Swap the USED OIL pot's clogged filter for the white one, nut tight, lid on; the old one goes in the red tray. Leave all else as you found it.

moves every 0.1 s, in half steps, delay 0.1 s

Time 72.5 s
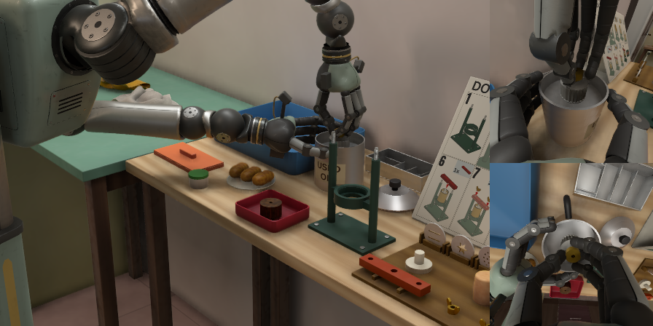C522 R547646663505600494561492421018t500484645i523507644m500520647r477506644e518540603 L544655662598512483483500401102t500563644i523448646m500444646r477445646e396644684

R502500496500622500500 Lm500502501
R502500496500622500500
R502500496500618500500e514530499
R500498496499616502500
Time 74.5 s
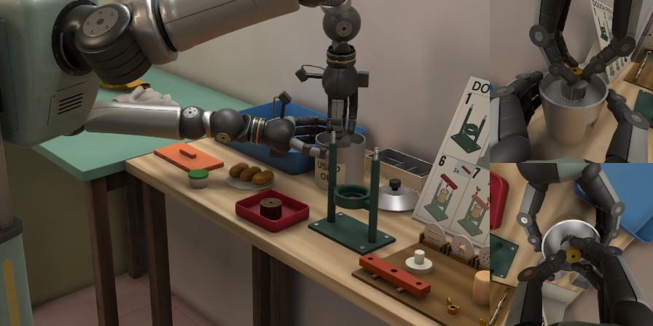C522 R546646662504600507543492590019t500484645i523507644m500520647r477506644e525552588 L544655662598512483483500401102t500563645i523448646m500444647r477445646e396644684

R495500502500604500500e492482523
R496498503502584501500e492484523
R497498501502562501500
R498498499500542500500t500511495
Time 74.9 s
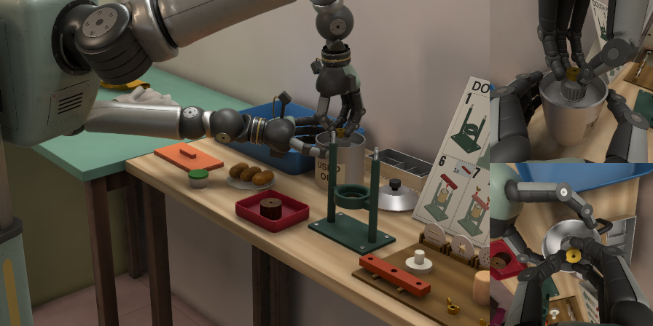C522 R546646662507600503591492540018t500484645i523507644m500520647r477506644e524549592 L543655662598512483483500401102t500563645i523448646m500444647r477445646e396644684

R499498497500524500500t500505498m500492498
R501498498t500499500m500500501
Ri500501500m500501500r500501500
hold
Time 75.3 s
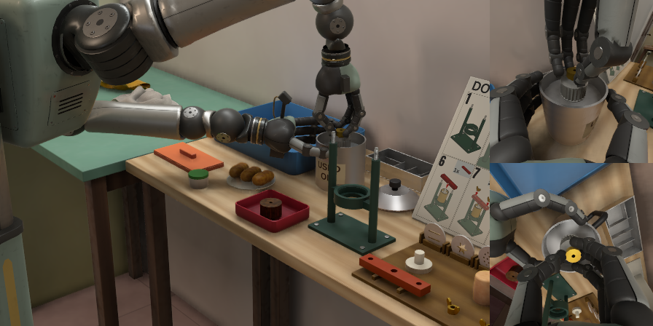C522 R547646662508600502596492526021t500483645i523507644m500521648r477506644e524549592 L544655662598512483483500402101t500563645i523448646m500444647r477445646e396644684

R498500499t500499500i500502500m500501499r500502500
Ri500503500m500501500r500503500
Rt500494500i500507501m500505500r500507501
Rt500490499i500513502m500507499r500514502
Rt500490499i500514502r500515502
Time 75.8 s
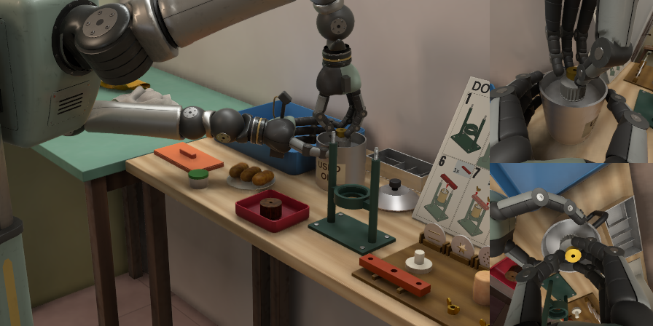C522 R547646662508600502596492526030t500478645i523514645m500526647r477513645e524549592 L544655662598512483483500401101t500563645i523448646m500444647r477445646e396644684

Rt500494500i500511502r500512502
R496496500500480500500i500507501m500500499
R496496498500454500500m500498500
R496498498500426500500m500497500r500502500
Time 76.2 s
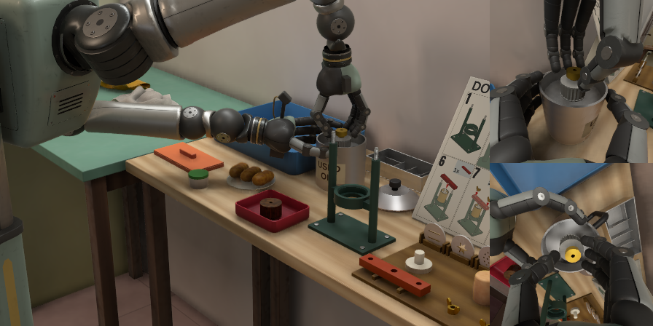C522 R547646662507600503593492536039t500472645i523524646m500528646r477524646e524549592 L544655662598512483483500401101t500563645i523448646m500444647r477445646e396644684

R498498499501402498500
R498498499499390497500r500501500
R498496499498386499500
R498496499500388500500
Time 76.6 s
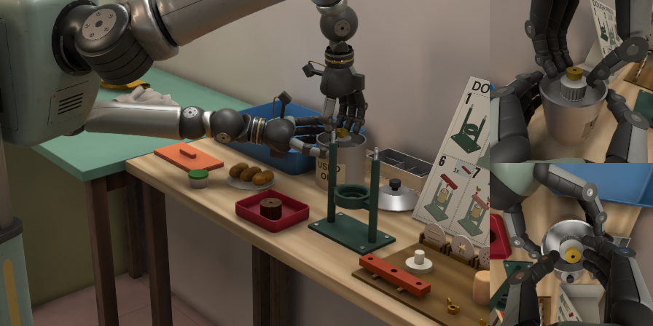C522 R547646662504600506545493589036t500472645i523525646m500526646r477526646e523546591 L544655662598512483483500401101t500563645i523448646m500444647r477445646e396644684

R498498499501388498500e497492510
R498498499501388498500
R498498499500386500500
R498498499500386500500
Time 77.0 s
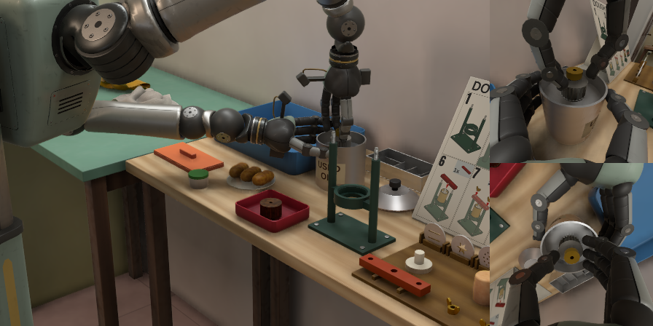C522 R547646662497600507464493593036t500472645i523525646m500526646r477526646e521542593 L544655662598512483483500401101t500563645i523448646m500444647r477445646e396644684

R497498501501388498500
R497498501501388498500
R498496499501388498500e489490537
R498496499501388498500e497506530
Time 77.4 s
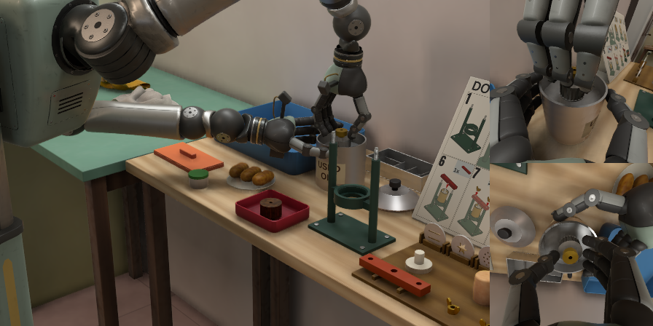C522 R547646662493600503407493535036t500472645i523525646m500526646r477526646e518538600 L544655662598512483483500401101t500563645i523448646m500444647r477445646e396644684

R497498501501386498500e502512526
R497498501498386499500e501512528
R496498500498388499500e498508524
R496498500501386498500e501510519
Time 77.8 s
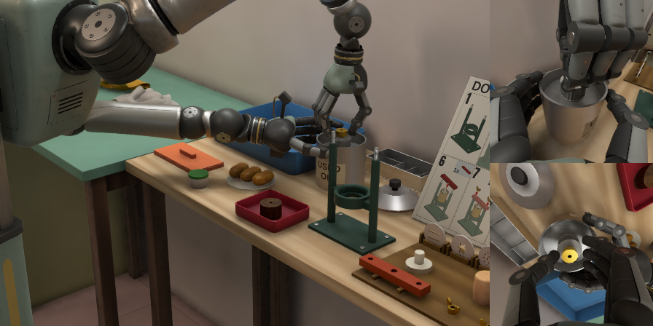C522 R547646662494600496412493454036t500472645i523525646m500526646r477526646e518539604 L544655662598512483483500401101t500563645i523448646m500444647r477445646e396644684

R496498500501388498500e500504513
R496498500501388498500e498502512
R496498500500388500500e500504509
R496498500500388500500e504506502
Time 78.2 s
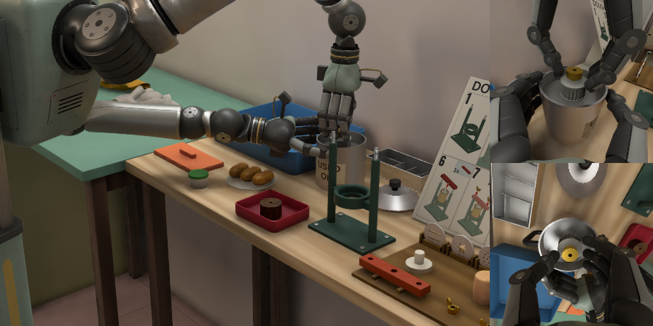C522 R547646662499600493475493403036t500472645i523525646m500526646r477526646e518540605 L544655662598512483483500401101t500563645i523448646m500444647r477445646e396644684

R496498500501386498500e502502496
R496498498501386498500e501502494
R496496498501388498500e500498491
R496496498500388500500e502498488
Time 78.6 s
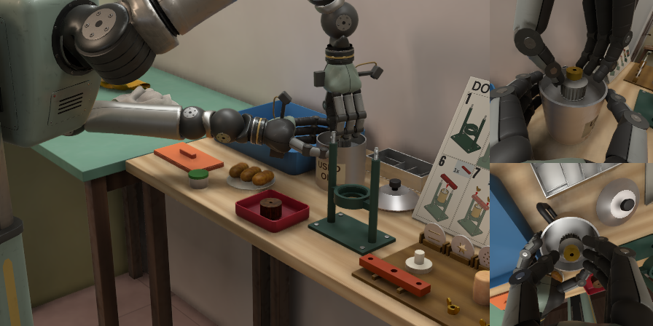C522 R547646662504600494556493418036t500472645i523525646m500526646r477526646e518539603 L544655662598512483483500401101t500563645i523448646m500444647r477445646e396644684

R495498497500388500500t500501500
R496498500501402498500t500505500i500496500m500496500r500496500e497490494
R496496500501420498500t500508500i500493500m500493500r500493500
R496498498500452500500t500511500i500490500m500490500r500490500
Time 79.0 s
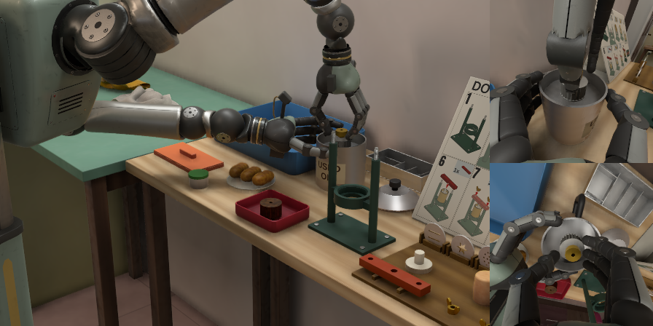C522 R547646662508600499598492480033t500474645i523524646m500524646r477524646e517537600 L544655662598512483483500401101t500563645i523448646m500444647r477445646e396644684

R498498499500480500500t500506500i500496500m500499500r500496500
Rt500502498i500501499m500499499r500501499
Rt500505497i500500499m500497498r500500499
Rt500510494i500497498m500493497r500497498
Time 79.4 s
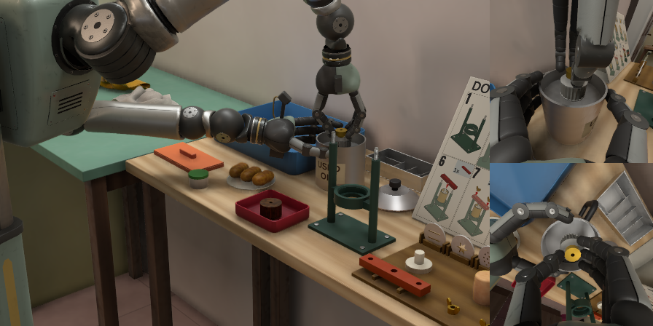C522 R547646662508600500600492495022t500482644i523519646m500522646r477519646e517536600 L544655662598512483483500401101t500562645i523448646m500444646r477445646e396644684

Rt500510496
R496496500500510500500t500511496i500495499m500491498r500495499
R493496501500534500500t500509497m500490498
R494496503500564500500i500497500r500497500
R496496503500594500500i500498500m500487497r500498500
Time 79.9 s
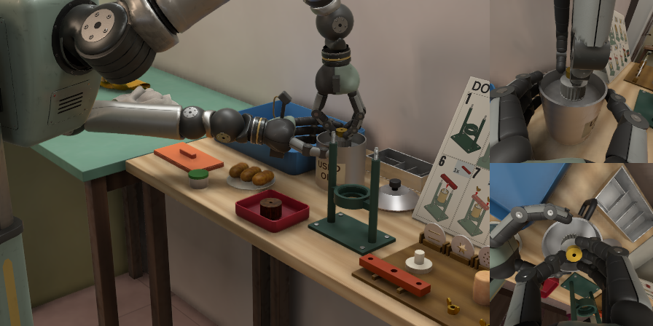C522 R546646662507600498597492477020t500485643i523514644m500523647r477514644e517537601 L544655662598512483483500401101t500562645i523448646m500444646r477445646e396644684

R499496502500610500500i500498500r500498500e512528516
R499498502500618500500t500509498
R502498501500620500500t500509497m500487497r500498500
R503496499500618500500t500510497i500499500e513532509
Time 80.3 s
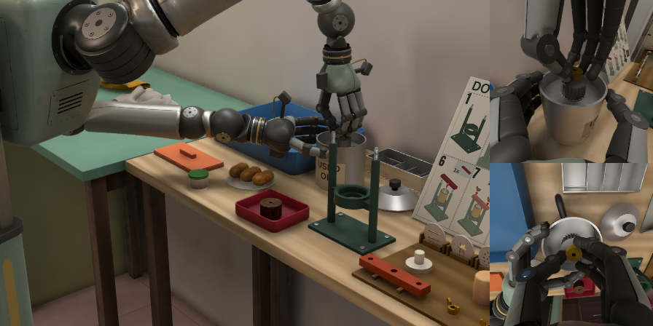C522 R547646663504600494549492413020t500485643i523512644m500522647r477512644e520542603 L544655662598512483483500401101t500562645i523448646m500444646r477445646e396644684

R501498498500620500500t500511496i500498500m500486497r500498500
R502498496500622500500m500486496 Lm500502500
R500498496499618502500e506516501
R500498496499618502500
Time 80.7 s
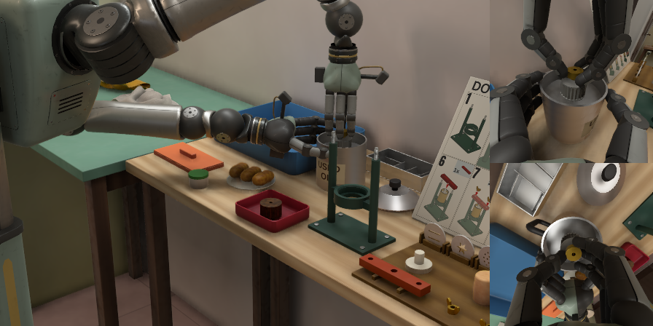C522 R547646663498600493464493407019t500485644i523510644m500522647r477510644e522548603 L544655662598512483483500402100t500563645i523448646m500445646r477445646e396644684

R500498496500618500500e505508491
R498500495500618500500
R497498494500620500500e507510479
R495498493500618500500
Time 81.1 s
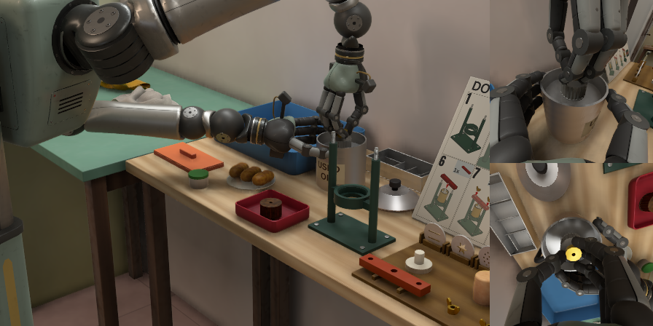C522 R548646663493600498402493480020t500485644i523510644m500522647r477510644e523550598 L543655662598512483482500402101t500563644i523448646m500445646r477446646e396644684

R494498494500620500500
R494500494500614500500e505510473
R494500494502612501500e504506477
R491498495502612501500e506514476
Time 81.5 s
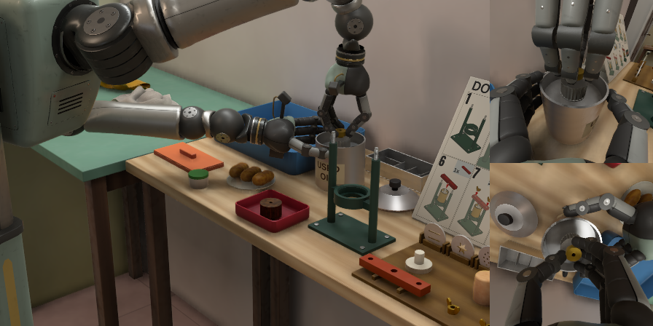C522 R548646662494600504416493553020t500485644i523510644m500522647r477510644e525552592 L543655662598512483482500402101t500563644i523448646m500445646r477446646e396644684

R490498497500614500500e505510482
R492498498500612500500e501502489
R491498500502612501500i500499500m500485496r500499500
R490498501502614501500e500500500
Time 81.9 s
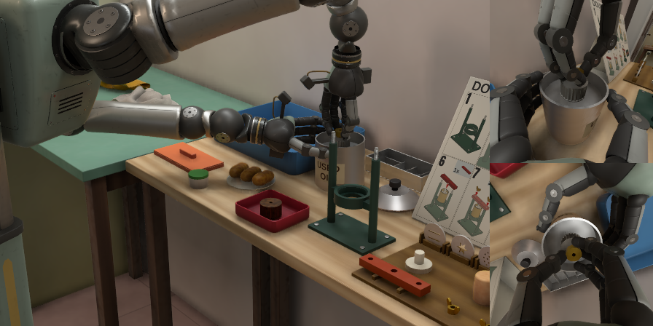C522 R547646661500600507485493599020t500485644i523510644m500522647r477510644e526553587 L543655662598512483483500402101t500563644i523448646m500445646r477446646e395644684

R490498501499612502500e499496506
R489498503500612500500e496488516
R491498504500612500500t500511496m500483495e497490519
R494496503500600500500e495486522
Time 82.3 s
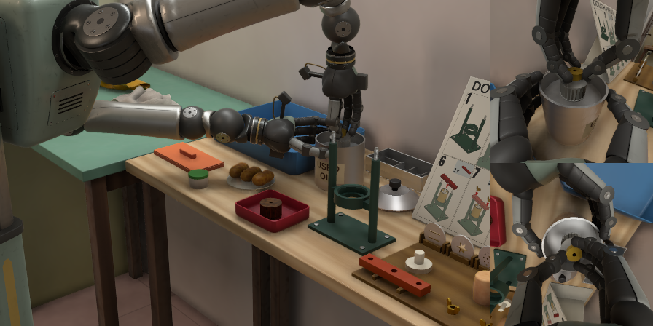C522 R547646661505600505564492577020t500485644i523509644m500523648r477509644e525552589 L543655663598512483483500401101t500563645i523448646m500444646r477445646e396644684

R494498503500580500500
R495498502500560500500
R497498501500540500500t500510496i500499499m500484495
R499498502500520500500t500504498i500499500m500493498
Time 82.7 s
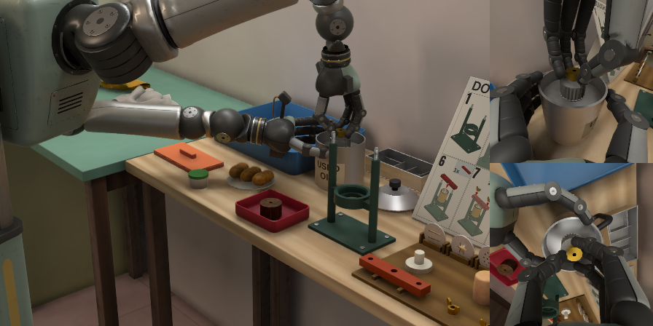C522 R546646662507600502595492532019t500486644i523509644m500522648r477509644e525551592 L543655663598512483483500401101t500562645i523448646m500443646r477445646e396644684

R499498502t500499500i500501500m500500501
R499498502m500501500r500501500
Ri500502500m500501500
Rt500500499i500502500m500501499r500502500
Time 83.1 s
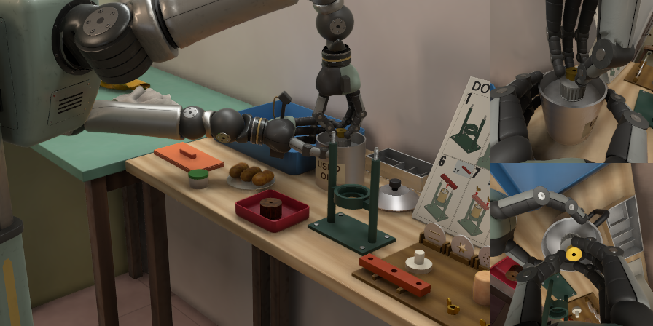C522 R547646662507600502596492527023t500483644i523509644m500524648r477509644e525551592 L544655663598512483483500401101t500562645i523448646m500443646r477444646e396644684

R498498499t500498499i500503500m500502499r500503500
Rt500494500i500508501m500505500r500508501
Rt500488501i500513502m500507500r500513502
Rt500488501i500512502m500504500r500512502
R496496498500498500500t500493500i500509501m500501499r500509501
